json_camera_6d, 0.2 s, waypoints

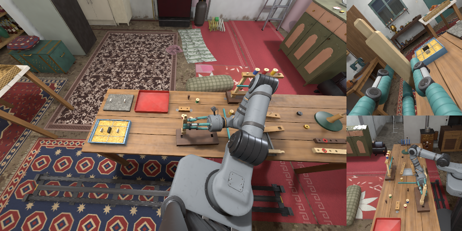R 71 52 699, -100 4 1, -3 -89 45, 33. Base. Camera 855, 0 -52 -86
{"arm": {"position": [0.071, 0.052, 0.699], "rotation": [-0.031, -0.452, -0.892, -0.033, -0.891, 0.453], "gripper": 0.033}, "base": [0.000, 0.000, 0.000]}

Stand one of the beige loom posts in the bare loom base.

{"arm": {"position": [0.066, 0.063, 0.701], "rotation": [-0.005, -0.513, -0.858, -0.032, -0.858, 0.513], "gripper": 0.024}, "base": [0.000, 0.000, 0.000]}
